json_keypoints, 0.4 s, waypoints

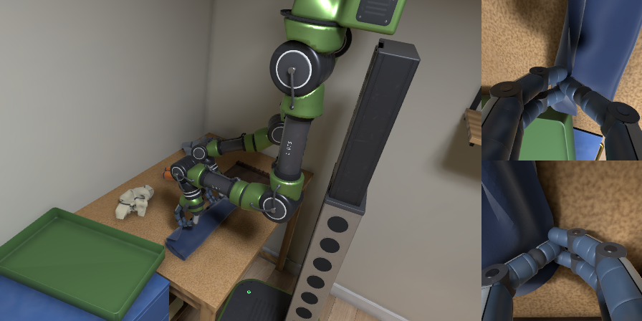R 394 -89 19, -4 1 -100, 99 -13 -4, 0, tips 0 -8 142, 12 -4 144, -12 -3 144. L 390 177 103, 28 -4 -96, -95 13 -29, 0, tips 0 7 145, 12 -4 147, -12 -3 146. Base. Camera -36 956 939, 25 -81 -52, -92 -37 13
{"right": {"points": [398.2, -89.3, 138.5, 383.9, -87.2, 19.0, 403.7, -89.9, 18.3], "thumb": [0.0, -8.1, 141.6], "index": [11.5, -3.9, 144.5], "middle": [-11.5, -2.7, 143.7]}, "left": {"points": [355.7, 181.8, 217.5, 380.3, 178.3, 99.7, 399.3, 175.6, 105.4], "thumb": [0.0, 6.7, 145.5], "index": [11.5, -3.7, 147.2], "middle": [-11.5, -2.8, 145.8]}, "base": [0.0, 0.0, 0.000]}

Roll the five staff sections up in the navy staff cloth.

{"right": {"points": [391.0, -90.2, 153.4, 382.4, -88.9, 33.3, 402.2, -91.6, 33.5], "thumb": [0.0, 3.7, 136.2], "index": [11.5, -15.4, 138.2], "middle": [-11.5, -12.5, 138.8]}, "left": {"points": [355.8, 181.8, 217.5, 380.4, 178.3, 99.7, 399.4, 175.7, 105.4], "thumb": [0.0, -15.0, 133.3], "index": [11.5, 14.8, 137.6], "middle": [-11.5, 11.1, 138.6]}, "base": [-0.1, 0.0, 0.000]}
